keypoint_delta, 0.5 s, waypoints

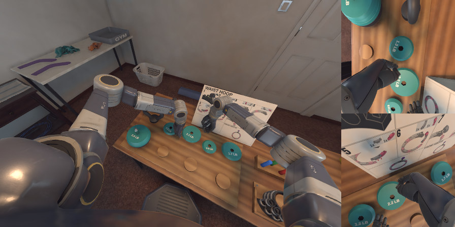R 187 633 404, -71 71 -3, 70 71 7, 12, tips 23 78 101, 21 102 125, 4 106 125, -13 107 121, -28 104 102. L 99 633 388, 67 71 22, 68 -71 18, 13, tips 23 -77 101, 21 -105 125, 4 -106 125, -13 -107 121, -28 -104 102. Base. Camera 736, 0 78 62, 100 0 0

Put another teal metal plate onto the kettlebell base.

R490539497495496502501503504t500500500i500504498l500500500 L510539502501499501501499502t500500500i500499500m500500500r500500500l500500500 B500500500
